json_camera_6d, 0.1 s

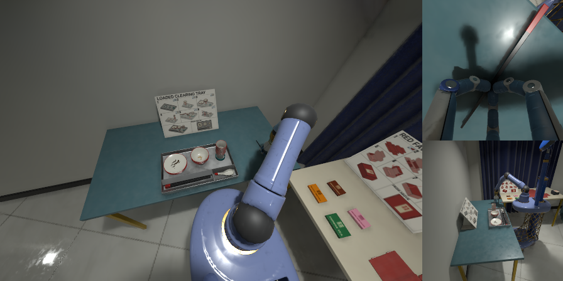R 372 107 951, 1 63 77, -96 23 -17, 4, tips 0 -12 133, 7 5 133, -8 5 133. Base. Camera 1602, 0 -63 -78
{"arm": {"position": [0.372, 0.107, 0.951], "rotation": [0.287, 0.740, -0.608, -0.958, 0.229, -0.173], "gripper": 0.004, "thumb": [0.000, -0.012, 0.133], "index": [0.007, 0.005, 0.133], "middle": [-0.008, 0.005, 0.133]}, "base": [0.000, 0.000, 0.000]}

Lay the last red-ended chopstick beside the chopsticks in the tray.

{"arm": {"position": [0.370, 0.104, 0.947], "rotation": [0.266, 0.745, -0.612, -0.964, 0.213, -0.160], "gripper": 0.000, "thumb": [0.000, -0.010, 0.132], "index": [0.007, 0.004, 0.132], "middle": [-0.006, 0.004, 0.132]}, "base": [0.000, 0.000, 0.000]}
